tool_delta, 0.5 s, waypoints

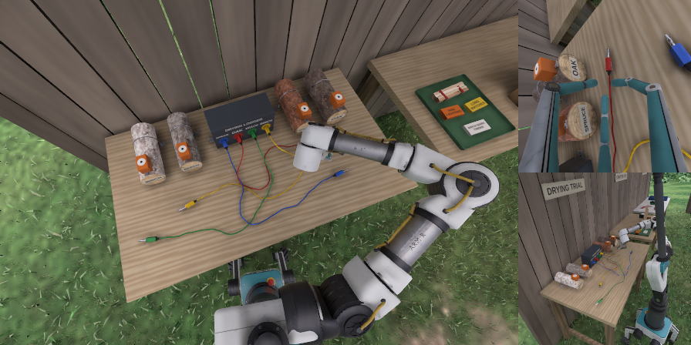R 275 783 435, 45 69 56, -43 72 -54, 32, tips 0 -22 199, 19 11 199, -19 11 200. Base. Camera 847, 0 93 36, 100 0 0

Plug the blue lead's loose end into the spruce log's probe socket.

R582564407507537533501t500500500i501500501m500500499 B500500500
